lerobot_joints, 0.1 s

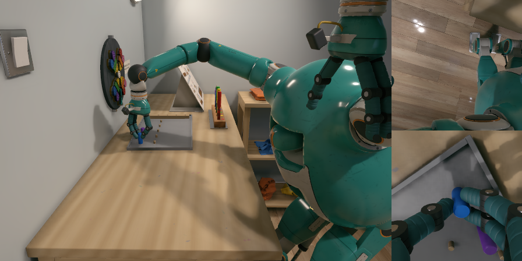R joints -50 135 70 85 -73 74 -110, 537 -382 47, 2 -4 -100, 73 -68 5, 6, tips 0 -10 145, 12 12 146, -12 14 147. L joints 169 106 -82 131 -35 115 -17, 242 285 310, 0 0 -100, 0 -100 0, 126, tips 0 75 145, 12 -74 147, -12 -74 147. Torso joints 363. Base. Camera 580 645 441, -23 -91 -35, -97 25 0
{"right_j1.pos": -50.5, "right_j2.pos": 134.5, "right_j3.pos": 69.6, "right_j4.pos": 84.8, "right_j5.pos": -72.6, "right_j6.pos": 74.2, "right_j7.pos": -110.3, "right_grip.pos": 5, "right_thumb_x.pos": 0.0, "right_thumb_y.pos": -10.3, "right_thumb_z.pos": 144.9, "right_index_x.pos": 11.5, "right_index_y.pos": 11.7, "right_index_z.pos": 146.3, "right_middle_x.pos": -11.5, "right_middle_y.pos": 13.6, "right_middle_z.pos": 146.6, "left_j1.pos": 169.1, "left_j2.pos": 105.6, "left_j3.pos": -81.9, "left_j4.pos": 130.9, "left_j5.pos": -34.8, "left_j6.pos": 115.4, "left_j7.pos": -17.3, "left_grip.pos": 100, "left_thumb_x.pos": 0.0, "left_thumb_y.pos": 75.1, "left_thumb_z.pos": 145.4, "left_index_x.pos": 11.5, "left_index_y.pos": -74.0, "left_index_z.pos": 146.6, "left_middle_x.pos": -11.5, "left_middle_y.pos": -74.0, "left_middle_z.pos": 146.6, "t1.pos": 363.4, "forward.pos": 0.0, "left.pos": 0.0, "turn_left.pos": 0.0}

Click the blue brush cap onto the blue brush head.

{"right_j1.pos": -48.9, "right_j2.pos": 134.1, "right_j3.pos": 69.8, "right_j4.pos": 84.7, "right_j5.pos": -72.1, "right_j6.pos": 76.0, "right_j7.pos": -110.5, "right_grip.pos": 0, "right_thumb_x.pos": 0.0, "right_thumb_y.pos": -0.1, "right_thumb_z.pos": 140.0, "right_index_x.pos": 11.5, "right_index_y.pos": 4.3, "right_index_z.pos": 143.2, "right_middle_x.pos": -11.5, "right_middle_y.pos": 3.4, "right_middle_z.pos": 142.8, "left_j1.pos": 169.1, "left_j2.pos": 105.7, "left_j3.pos": -81.8, "left_j4.pos": 130.9, "left_j5.pos": -34.8, "left_j6.pos": 115.4, "left_j7.pos": -17.3, "left_grip.pos": 100, "left_thumb_x.pos": 0.0, "left_thumb_y.pos": 75.1, "left_thumb_z.pos": 145.4, "left_index_x.pos": 11.5, "left_index_y.pos": -74.0, "left_index_z.pos": 146.6, "left_middle_x.pos": -11.5, "left_middle_y.pos": -74.0, "left_middle_z.pos": 146.6, "t1.pos": 363.5, "forward.pos": -0.1, "left.pos": -0.1, "turn_left.pos": 0.0}
